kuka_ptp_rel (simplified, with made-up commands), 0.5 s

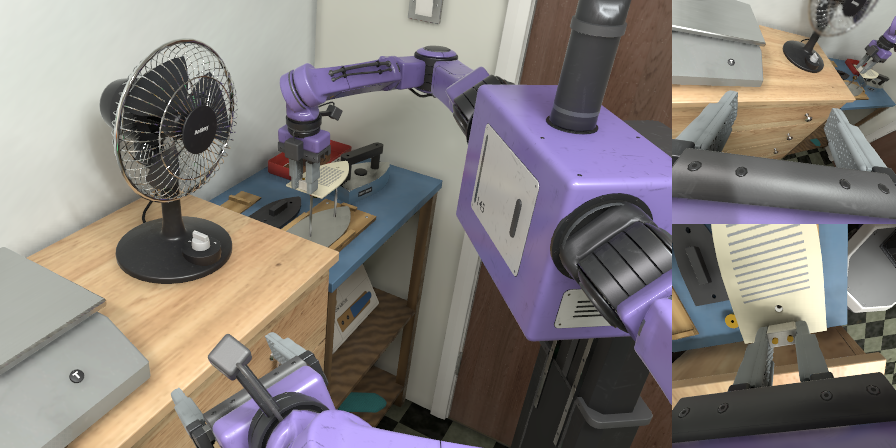R joints 143 95 37 126 -55 -119 22, 372 -393 162, -4 -6 -100, -78 63 0, 27. L joints 136 88 46 103 -6 -67 138, 511 301 321, 35 -87 -36, -87 -44 22, 94. Torso joints 814. Base. Camera 495 757 775, -14 -84 -52, -99 13 5

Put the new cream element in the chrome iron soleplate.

R: PTP_REL {A1 -0.99, A2 -0.09, A3 -1.95, A4 -0.19, A5 -3.62, A6 3.65, A7 -1.97}
R: GRIP(0.1)
